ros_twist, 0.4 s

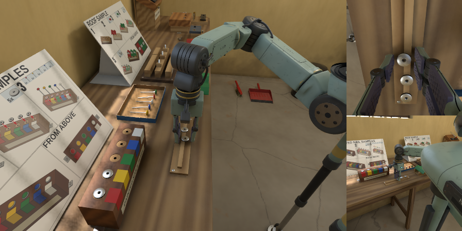R 604 170 34, 0 0 -100, 95 32 0, 33. Base. Camera 438 604 479, 34 -71 -62, -90 -44 1

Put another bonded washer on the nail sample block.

twist: {linear: {x: 0.000, y: 0.000, z: 0.001}, angular: {x: 0.00, y: 0.00, z: 0.00}}
gripper: {position: 0.018}
cmd_vel: {linear: {x: 0.000, y: 0.000}, angular: {z: 0.000}}
